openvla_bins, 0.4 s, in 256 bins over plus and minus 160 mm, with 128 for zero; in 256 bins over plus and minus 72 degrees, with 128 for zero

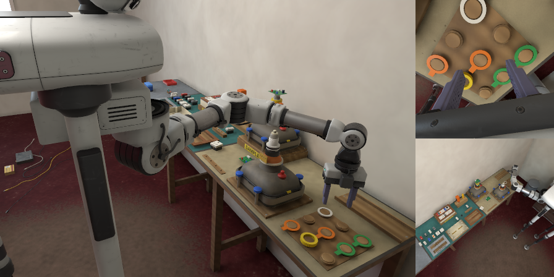R 406 197 923, -3 91 42, 98 10 -16, 62. Base. Camera 1470, 2 -90 -43

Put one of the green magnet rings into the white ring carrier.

180 177 112 128 138 133 144 128 128 128
